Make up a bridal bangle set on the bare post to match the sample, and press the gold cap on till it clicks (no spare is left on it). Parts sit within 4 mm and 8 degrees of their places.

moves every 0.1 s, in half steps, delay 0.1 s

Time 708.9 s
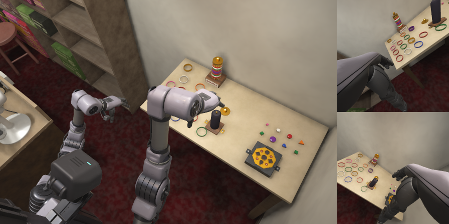C558 R510677357500600500562500579096t515488623i526605624m505606625r484606622l460602603e468694300 L411765415500600500438500421096t515512623i526395624m505394625r484394622l460398603e350780380

hold
Lm500502500
Lm500519499r501511501l500502501
Lm500544485r504542494l505524507
Lm500556462r505563467l511553495
Li500501500m500543456r504552447l512561467
Lm500519467r501525456l508540453
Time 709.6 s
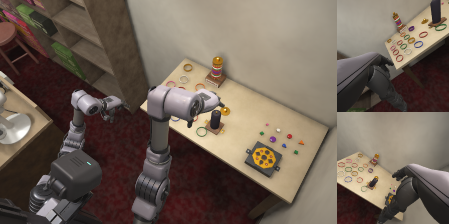C558 R510677357500600500562500579096t515488623i526605624m505606625r484606622l460602603e468694300 L411765415500600500438500421077t515512623i526395624m505446601r488448605l469437607e350780380

Lm500505486r500505477l502512464
Li500499500m500501493r500501493l499499484
Lm500500495r500500495l500499494
R500498500 L500498500
R500490500e500490500 L500490500e500490500
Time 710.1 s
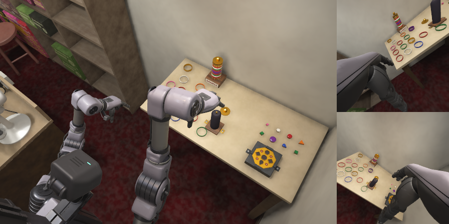C558 R510677357500600500562500579096t515488623i526605624m505606625r484606622l460602603e468694300 L411765415500600500438500421072t515512623i526395624m505456575r489461568l473462561e350780380

R500480500e502482501 L500480500l500500499e500480500
R500470500e502472501 L500472500e498470499
R500464500e502464501 L500464500e498464499
R500456500e498454496 L500456500e502456501
R502448501e494438489 L500446500e505452504
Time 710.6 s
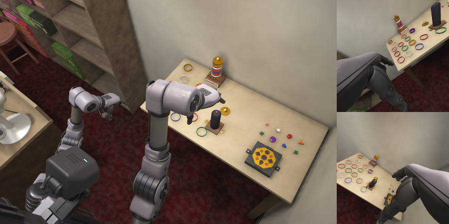C558 R510670357500600500562500579096t515488623i526605624m505606625r484606622l460602603e468688300 L411758415500600500438500421072t515512623i526395625m505456574r489460567l473462560e350775380

R502448501e494440489 L500450500e505452504
R500454500e498454499 L502456501e502456501
R500458500e500458500 L500458500e500458500
R500458500e498456499 L500456500e502458501
R500458500e500458500 L500458500e500458500
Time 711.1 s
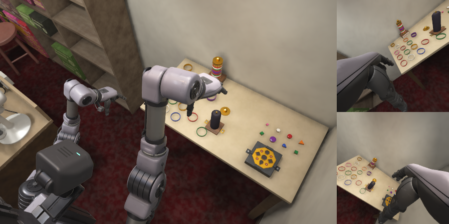C558 R510657357500600500562500579096t515488623i526605624m505606625r484606622l460602603e467674299 L411745415500600500438500421072t515512623i526395625m505456574r489460567l473462560e351762380

R500458500e500460500 L500458500e500458500
R500460500e502462501 L500460500e498460499
R500462500e502464504 L500460500e498460499
R500460500e500460500 L500460500e500458500
R500458500e498458499 L500460500e500458500
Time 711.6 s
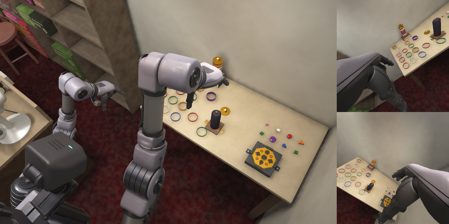C558 R510646357500600500562500579096t515488623i526605624m505606625r484606622l460602603e467663299 L411734415500600500438500421072t515512623i526395625m505456574r489460567l473462560e351751380

R500460500e502462501 L500462500e498460499
R500460500e502460501 L500460500e498458499
R500456500e500456500 L500456500e500456500
R500458500e500456500 L500456500e500456500
R500460500e500458500 L500458500e500458500
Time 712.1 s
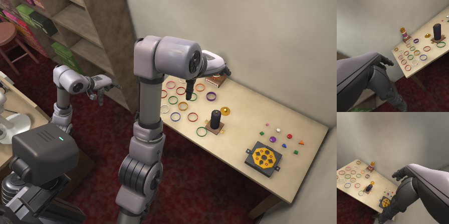C558 R510635357500600500562500579096t515488623i526605624m505606625r484606622l460602603e467651299 L411722415500600500438500421072t515512623i526395625m505456574r489460567l473462560e351740380

R500460500e500460500 L500460500e500460500
R500458500e500458500 L500460500e500460500
R500458500e500460500 L500460500e500458500
R500460500e500460500 L500460500e500460500
R500462500e500462500 L500462500e500460500
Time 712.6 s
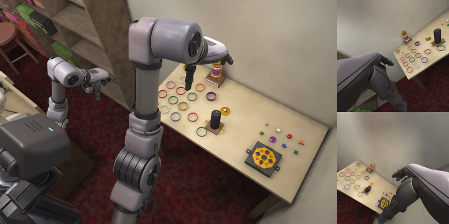C558 R510624357500600500562500579096t515488623i526605624m505606625r484606622l460602603e467640299 L411711415500600500438500421072t515512623i526395625m505456574r489460567l473462560e351729380

R500462500e502462501 L500462500e500460500
R500466500e505470507 L500466500e497462497
R500474500e508484515 L500474500e493468496
R499484502e506492511 L500482500e495478496
R500494500
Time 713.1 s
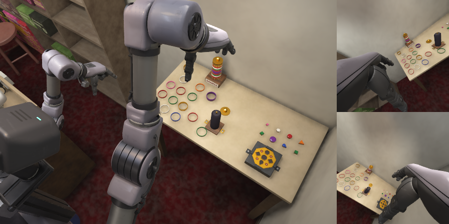C558 R510615357500600500562500579096t515488623i526605624m505606625r484606622l460602603e468632300 L411703415501600500438501421072t515512623i526395625m505456574r489460567l473462560e350719380

R500498500
hold
hold
hold
hold
B500503496
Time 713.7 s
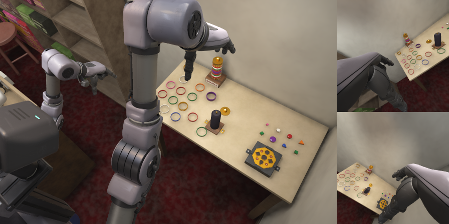C558 R510615357500600500562500579096t515488623i526605624m505606625r484606622l460602603e468632300 L411702415500600500438500421072t515512623i526395625m505456574r489460567l473462560e350718380

B500507489
B500512480
B501518472
B501523464
B501528456
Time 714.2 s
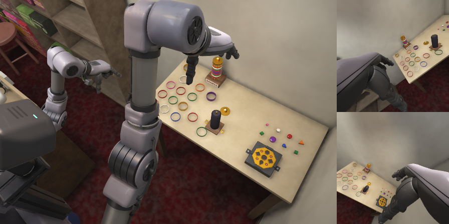C558 R511615353500600500567500574096t515488623i526605624m505606625r484606622l460602603e467632299 L417703417500600500433500426072t515512623i526395625m505456574r489460567l473462560e353718385

B502532450
B503535444
B503539438
B503543431
B503546427
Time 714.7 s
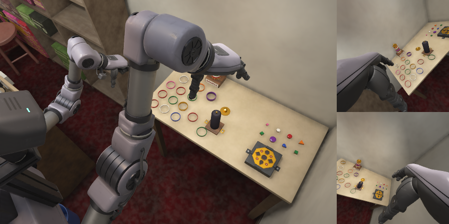C558 R514615339500600500581500559096t515488623i526605624m505606625r484606622l460602603e460632296 L435702421500600500419500441072t515512623i526395625m505456574r489460567l473462560e365718402

B504549423
B504550421
B505551419
B505552418
B505552417
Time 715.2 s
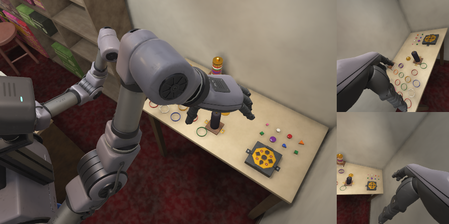C558 R513615318500600500594500533096t515488623i526605624m505606625r484606622l460602603e449632293 L462702420500600500405500467072t515512623i526395625m505456574r489460567l473462560e389718422

B504552417
B504551418
B504551418
B504549423
B504546427
